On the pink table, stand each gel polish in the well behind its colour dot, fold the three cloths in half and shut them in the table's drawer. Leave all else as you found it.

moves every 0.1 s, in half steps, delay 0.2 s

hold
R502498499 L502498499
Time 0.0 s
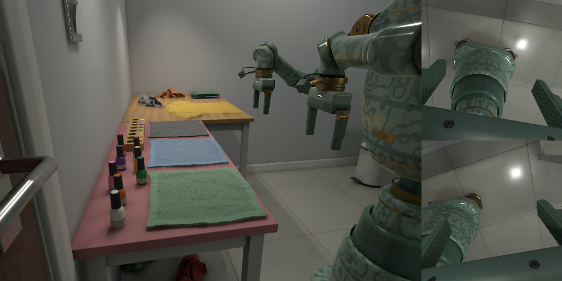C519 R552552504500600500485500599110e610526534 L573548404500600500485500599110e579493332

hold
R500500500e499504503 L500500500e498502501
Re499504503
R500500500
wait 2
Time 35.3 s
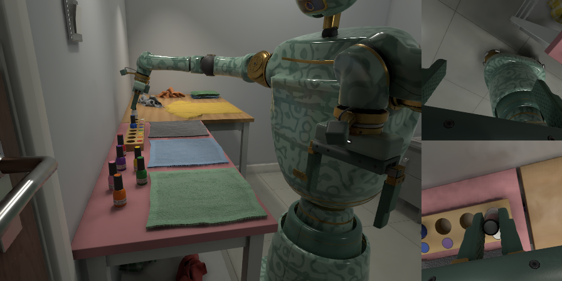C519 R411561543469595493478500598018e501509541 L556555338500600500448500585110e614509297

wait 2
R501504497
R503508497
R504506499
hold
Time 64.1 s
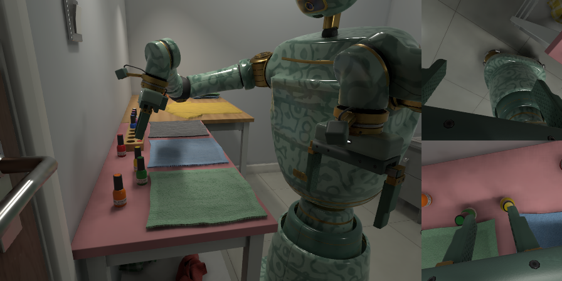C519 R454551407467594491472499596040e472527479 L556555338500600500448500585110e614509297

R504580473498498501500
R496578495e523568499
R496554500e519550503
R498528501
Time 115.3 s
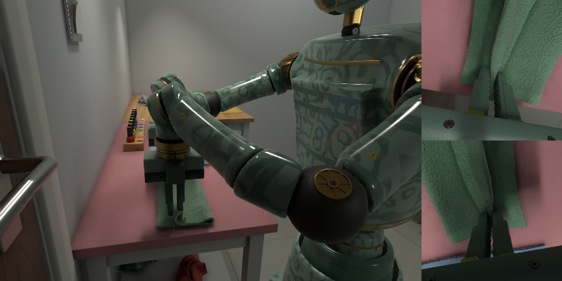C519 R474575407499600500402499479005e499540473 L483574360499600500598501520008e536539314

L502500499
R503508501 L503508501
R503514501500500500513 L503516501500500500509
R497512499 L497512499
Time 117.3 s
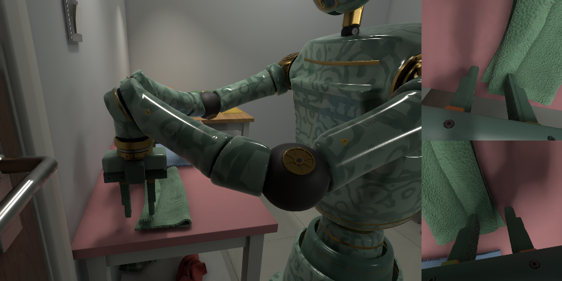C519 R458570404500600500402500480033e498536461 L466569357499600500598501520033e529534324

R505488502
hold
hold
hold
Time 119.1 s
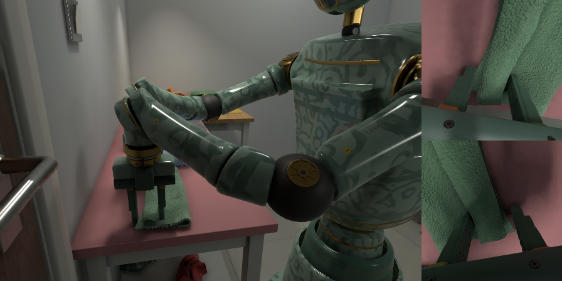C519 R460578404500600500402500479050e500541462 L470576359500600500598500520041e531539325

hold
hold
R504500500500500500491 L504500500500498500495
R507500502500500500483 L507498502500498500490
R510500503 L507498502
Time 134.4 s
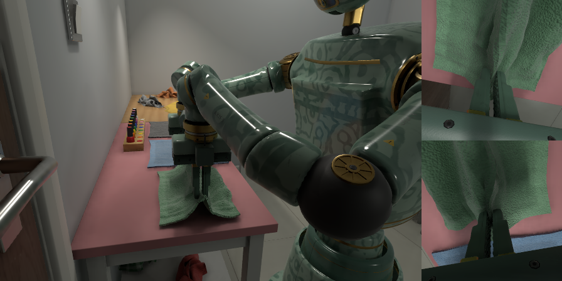C519 R487565409499600500402499479005e496529479 L496564364499600500598501521006e536529307

R502450499 L500452500
R503450501 L500450500
R503454501 L502454499e493446494
R500462500e494458502 L500462500
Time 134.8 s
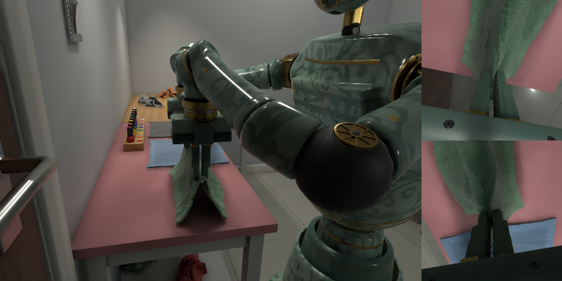C519 R487556409499600500402499479005e495523479 L496555364499600500598501521006e535523307

R500474500e497464503 L500474500
R500486500 L503486501
hold
hold
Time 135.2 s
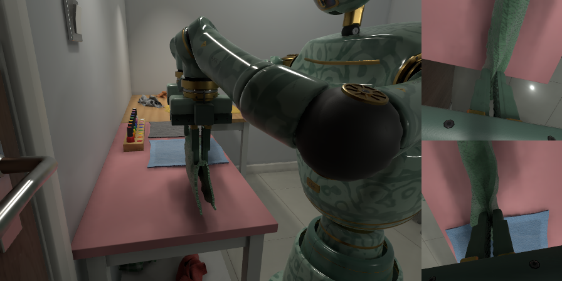C519 R487548409499600500402499479005e494514479 L496547364499600500598501521006e534514306

hold
hold
hold
hold
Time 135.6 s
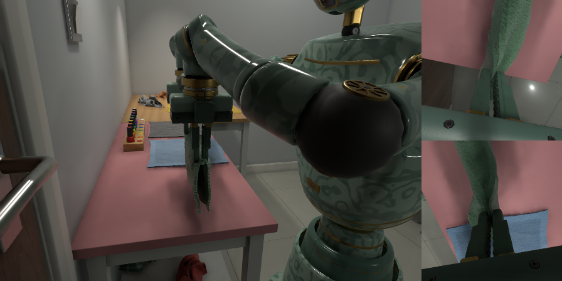C519 R487548409499600500402499479005e494514479 L496547364499600500598501521006e534514306

hold
R500508500 L500508500
R500518500 L498518501
R504524500 L503526501
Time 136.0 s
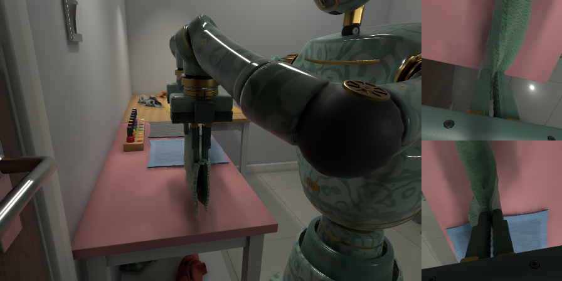C519 R487548409499600500402499479005e494514479 L496547364499600500598501521006e534514306

R512528504 L512530504
R521530505 L521530505
R526530507 L527530504
R526528507 L527528504
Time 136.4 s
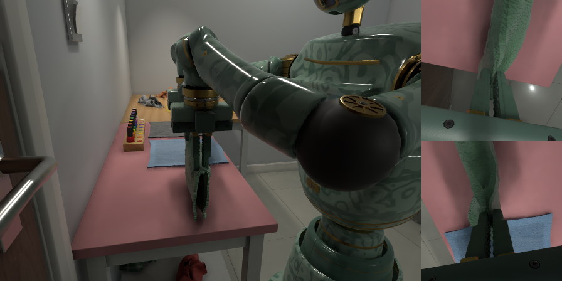C519 R488554410499600500402499479005e495519480 L497553365499600500598501521006e535519306

R526528507 L528528506
R526528507501500497500 L528526506
R528528506 L528528506
R528528506500500500500e507528506 L528528506
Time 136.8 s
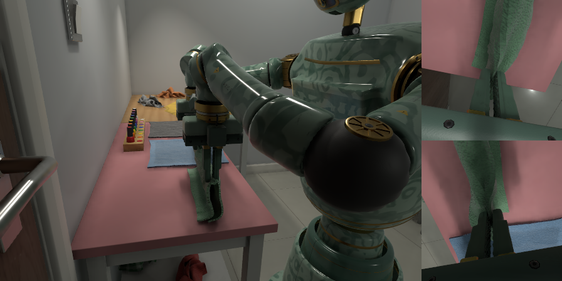C519 R494560411499600500402499479005e496523482 L503559366499600500598501521006e537524304

R528528506 L528528506
R528526506 L528526506e510528498
R528526506 L528526506
R531526507 L531524507
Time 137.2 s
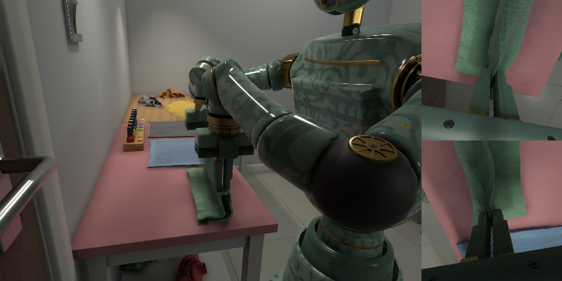C519 R500566412499600500402499479005e497529483 L509565367499600500598501521006e539529303

R531524507 L531524507
R531524507 L533524506
R531524507 L531522507
R524518506 L524518506
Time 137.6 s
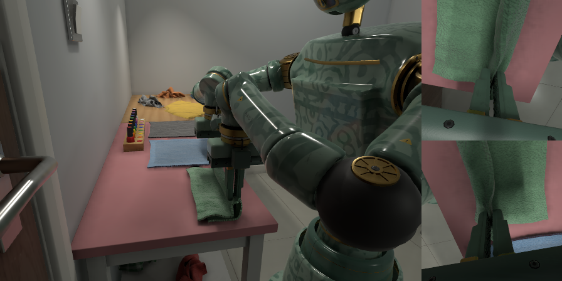C519 R506572413499600500402499479005e499533485 L515571369499600500598501521006e541533302

R517512504 L517512504
R510506503 L509506501
R504500500 L504502500
hold
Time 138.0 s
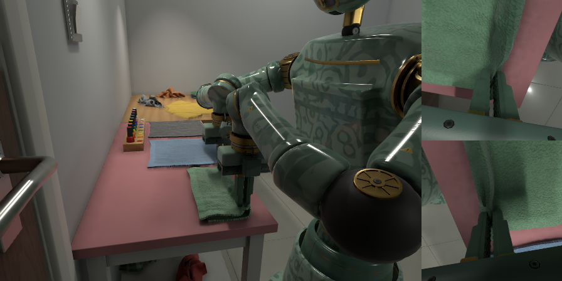C519 R510576414499600500402499479005e499535485 L520575370499600500598501521006e542535302

hold
R507500502500500500517 L507500502500500500515
R512500504500500500531 L512498502500500500530
R519496503e502502499 L519496503
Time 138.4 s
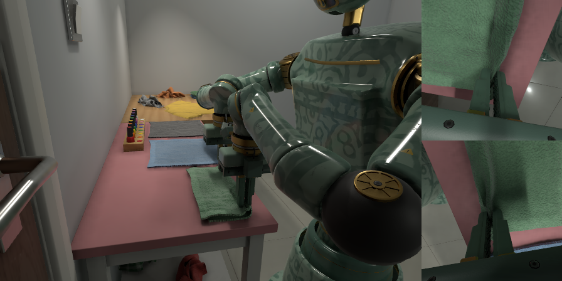C519 R511576414500600500402499479013e499535485 L520575370499600500598501521020e542535302

R521488505500500500510 L521490505500500500510
R517468504 L515468505
R507448502 L505446502e484458498
R490436497 L490434497e482450498
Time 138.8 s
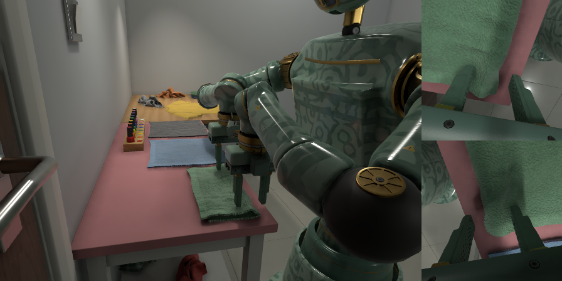C519 R515573415499600500402499479047e499532485 L524572370499600500598501521046e541532302

R481436495 L481436495
R485458495 L484460498
R496484500500500500503 L494486500500500500503
L500498500
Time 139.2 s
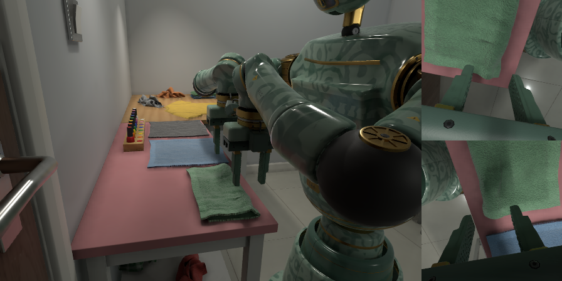C519 R512561415499600500402499479047e496521484 L521560370499600500598501521046e538522301

R500500500
hold
hold
R487498484 L488498481
R472494462 L475496458
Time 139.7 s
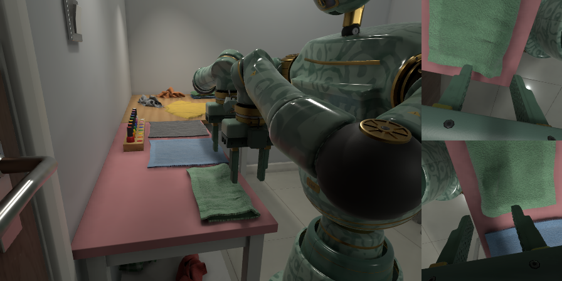C519 R512561415499600500402499479050e496521484 L521560370499600500598501521049e538522301

R457490440500498500500e493504445 L460494438499498498500
R446490429e495506433 L451492425
R439490423500498500500e497502428 L446492418500498500500
R442488424500498500500e499498427 L449492419
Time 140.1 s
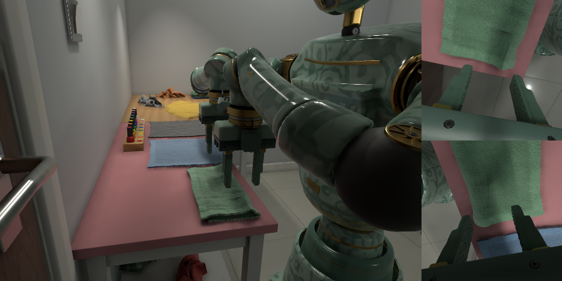C519 R505559405500600500402500478050e494522473 L514559360500600500598500522049e544522295

R455490440 L460494436500498500500
R469492461 L472496457
R484496481 L486496482
R495498493 L498498494
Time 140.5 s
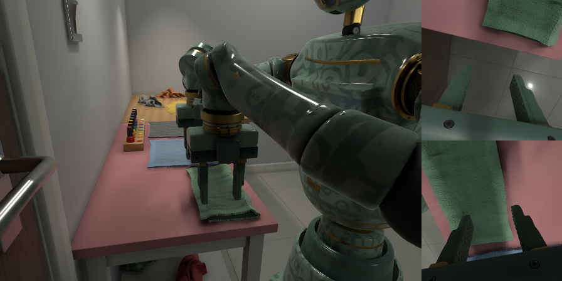C519 R493557391501600501403501477050e494521461 L504558345501600501597499523049e549523291

L502498499
hold
hold
B500495500
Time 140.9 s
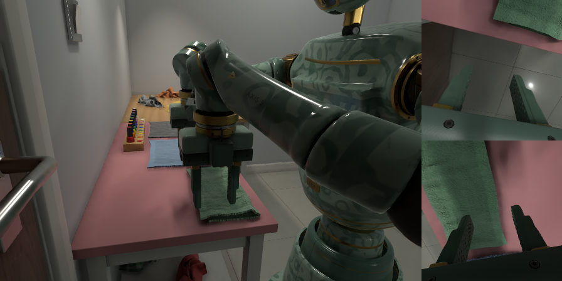C519 R492557389500600500403500477050e494521460 L503557343500600500597500523049e549523291

B500485500
B500475499
B499465499
B499456499
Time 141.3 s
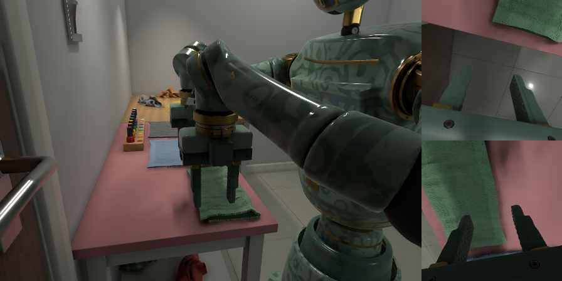C519 R491557393500600501403500477050e493521465 L502557347500600501597500523049e548523296

B499449499
B499442498
B499438498
B499435498
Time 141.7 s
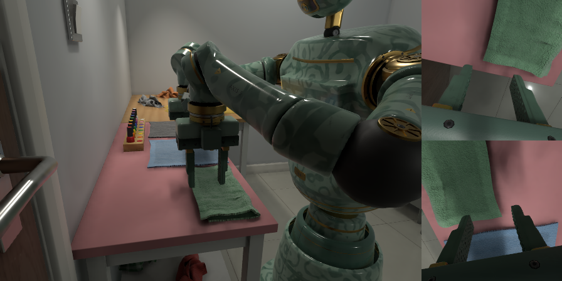C519 R487557413500600500403500478050e489521487 L498557367500600500597500523049e543523318

B499433498
B499433498
B499435498
B499440498
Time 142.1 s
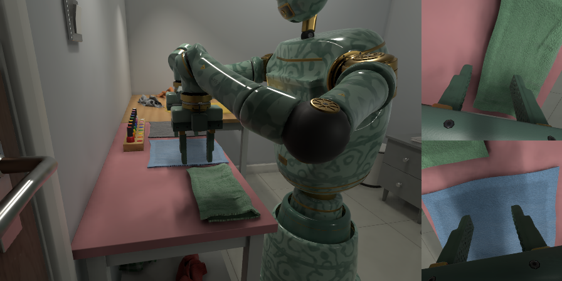C519 R481557442500600500402500478050e483521516 L491557395500600500598500522049e536523346

B499445499
B499452499
B499460499
L501500497 B500469499
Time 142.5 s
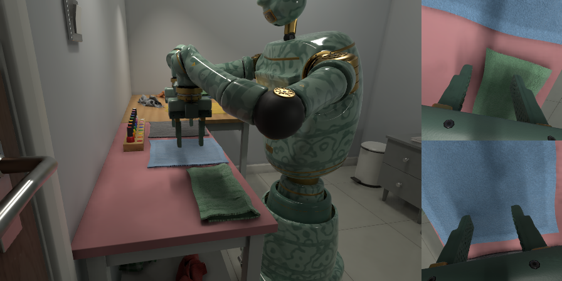C519 R476557467500600500402500479050e478521540 L486557421500600500598500522049e531523370

B500478499
B500489500
hold
hold
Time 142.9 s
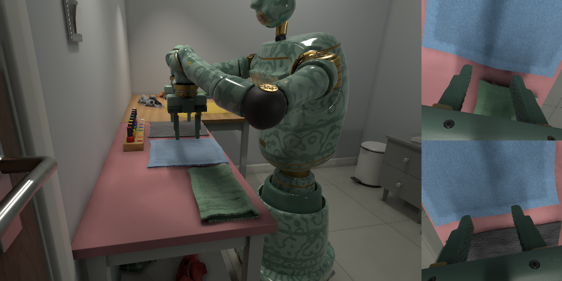C519 R473557480500600500402500479050e476521550 L483557433500600500598500521049e528523380

hold
hold
hold
hold
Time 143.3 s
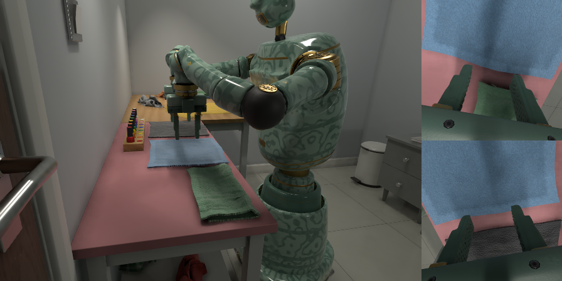C519 R473557479500600500402500479050e476521550 L483557433500600500598500521049e528523380

hold
hold
R501510502 L501510502
R501524504 L501522502
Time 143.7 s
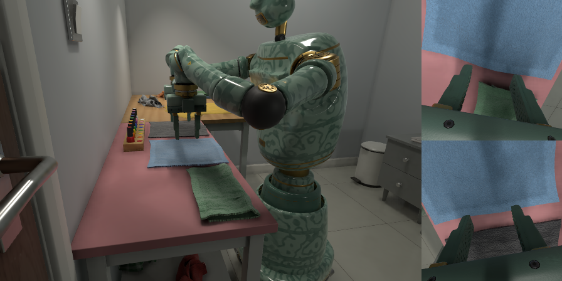C519 R473557479500600500402500479050e476521550 L483557433500600500598500521049e528523380

R500538504 L499534503
R500544504 L497542503
R500548506 L497546503
R500548506 L499546503
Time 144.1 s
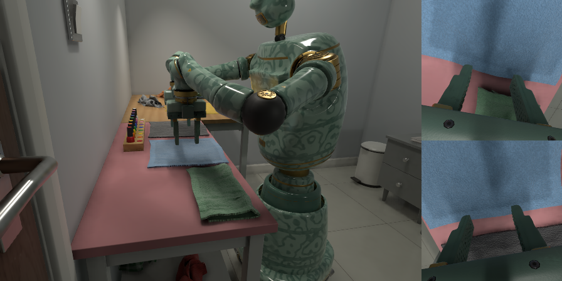C519 R473563480500600500402500479050e477525550 L483563433500600500598500521049e529526380

R502550506e515548505 L499546503
R501548504 L499544503498502501500
R501538502 L501536502e508534510
R500524500 L502524499
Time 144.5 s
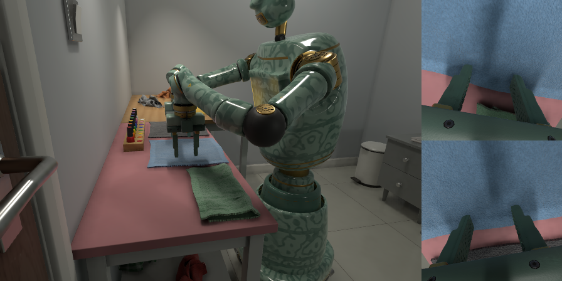C519 R473574481500600500402500479050e479534552 L482573434500600500598500521049e530534382

R502512499 L502510499
R502502499498500501497 L502502499500500500497
R500502500500500500509 L502502499500500500509
hold
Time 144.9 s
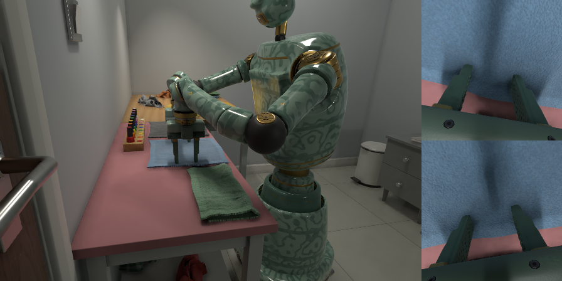C519 R473579481500600500402500479047e481539552 L482577434500600500598500521047e532539383

hold
L500502500
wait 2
R502502499500500500497 L500502500500500500497
hold
R503502501500500500497 L502502499500500500497
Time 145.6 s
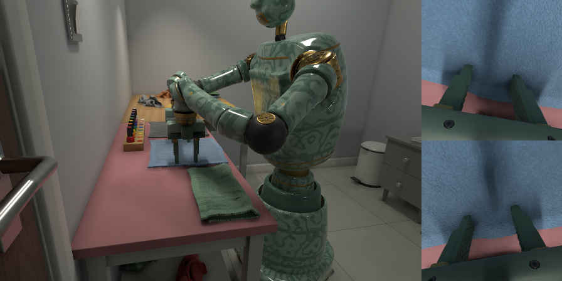C519 R473579481500600500402500479048e481539552 L482577434500600500598500521048e532539383

hold
R500502500500500500497 L502502499500500500497
hold
R500502500499500498497 L500502500499500498497
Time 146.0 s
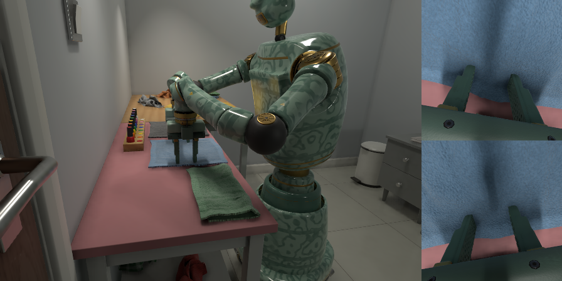C519 R473579481499600500402499479041e481539552 L482577434499600500598501520040e532539383

hold
R501502502500500500497 L502502499500498500497
hold
R503502501500500500497 L503502501500500500497
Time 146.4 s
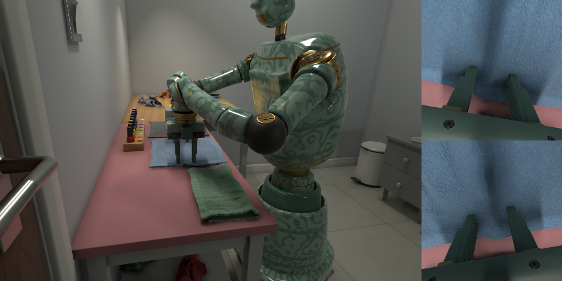C519 R473579481500600500402500479038e481539552 L482577434500600500598500520038e531538383

hold
R500502500502500499497 L500502500499500498497
hold
R501502502500500500497 L500502500500500500497
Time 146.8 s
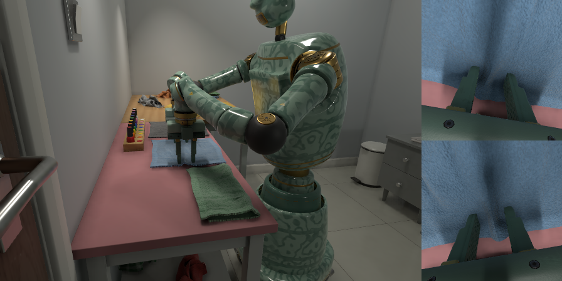C519 R473579481500600499402499479033e481539552 L482577434499600500598501521033e532539383

hold
R501502502500500500497 L503502501500500500497
hold
R500502500500500500497 L502502499502500499497
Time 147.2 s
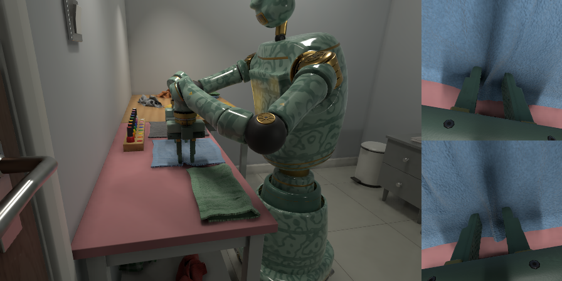C519 R473579481500600500402500479028e481539552 L482577434500600500598500521027e532538383

hold
R501502502502500499497 L502502499500500500497
hold
R501502502500500500497 L500502500499500498497
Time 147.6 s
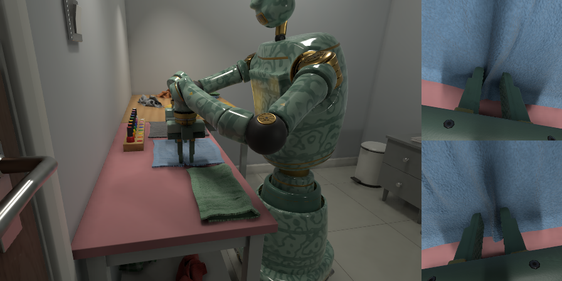C519 R473579481500600499402500479020e481539552 L482577434500600500598500521020e532539383

hold
R500502500500500500497 L503502501500500500497
hold
R501502502500500500497 L502502499500500500497
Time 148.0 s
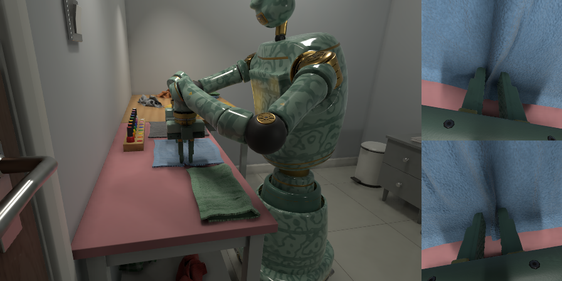C519 R473579481500600499402500479016e481539552 L482577434500600500598500521015e532538383

hold
R501502502502500499497 L501502502499500498497
hold
R503502501500500500497 L503502501500500500497
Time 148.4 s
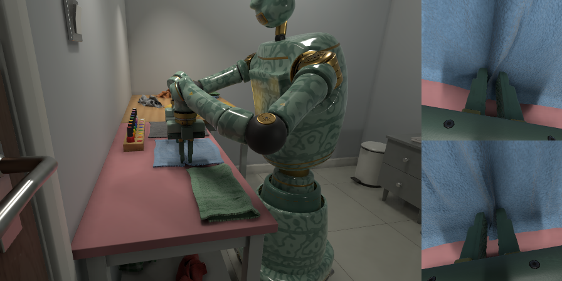C519 R473579481500600499402500479012e481539552 L482577434500600500598500521011e531538383

hold
hold
hold
hold
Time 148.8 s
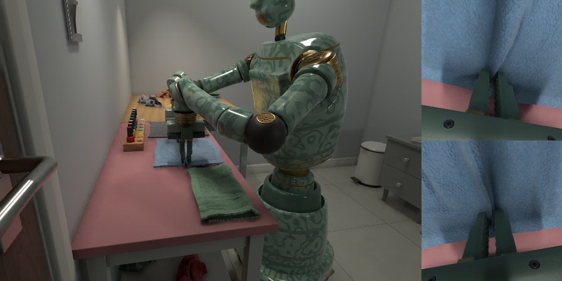C519 R473579481499600499402499479010e481539552 L482577434500600500598500521008e532538383

hold
R503488501 L502488499
R503474501 L502474499
R500456500500500500497 L502458499
R500444500 L500446500500500500497
R503440501e488456496 L500438500
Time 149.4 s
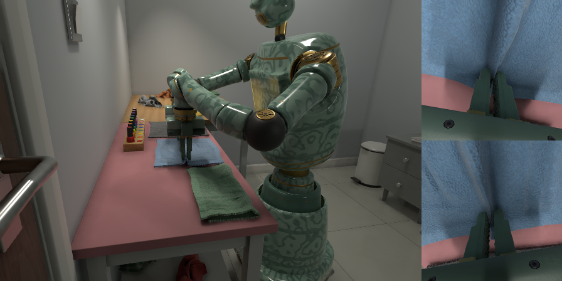C519 R473574481500600499402500479005e480534552 L482572434500600500598500521006e530534382

R503442501e488454496 L501440502
R500440500e488452496 L500440500
R500440500502500499508e490450496 L500440500
R502440499 L500440500500500500508
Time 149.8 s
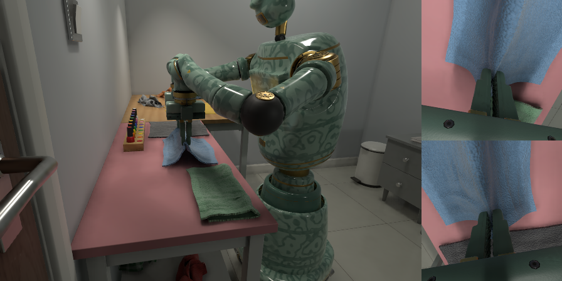C519 R473561481499600499402499479005e477524552 L482559434500600500598500521005e528524381

R503444501 L500442500
R503454501 L502454499
R500470500 L501470502
R500494500 L500494500
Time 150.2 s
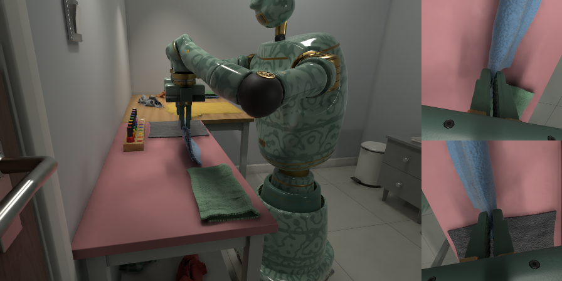C519 R473549481500600500402500479006e476514551 L482548434500600500598500520005e526515380

R503512501 L503514501
R510524503 L510524503e506526498
R517530504 L519528503
R524532506 L524530506
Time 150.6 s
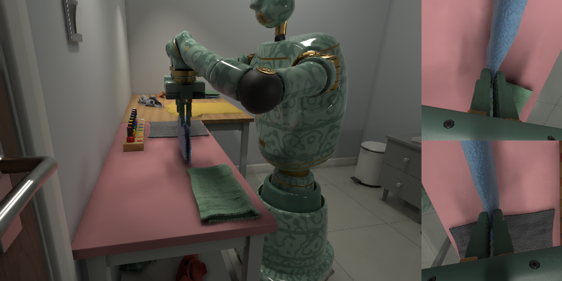C519 R474550481500600500402500479006e476514552 L483549434500600500598500521005e526516380

R526530507e503532507 L526530505
R526530507 L526530507
R526528505 L526530507
R526528507 L528528506
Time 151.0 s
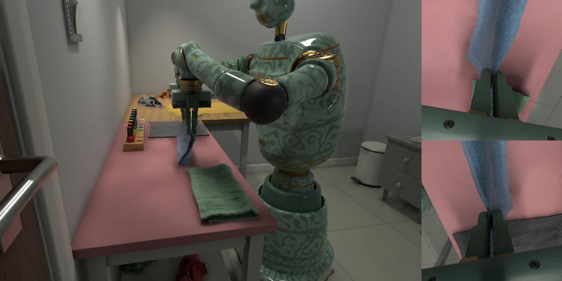C519 R479557482500600500402500479006e476521553 L488556435500600500598500521005e529521379

R528528506 L528528506
R528528506 L528528506
R528528506 L528526506
R528526506 L528526506
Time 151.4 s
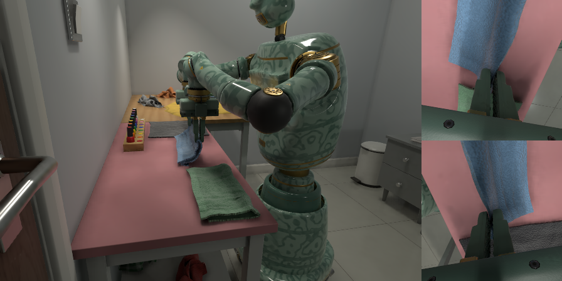C519 R484564484500600500402500479006e477525554 L494563436500600500598501521005e532525378

R528526506 L528526506e514526499
R529526508 L531526507
R531526507 L531526507
R531526507e508526503 L531524507
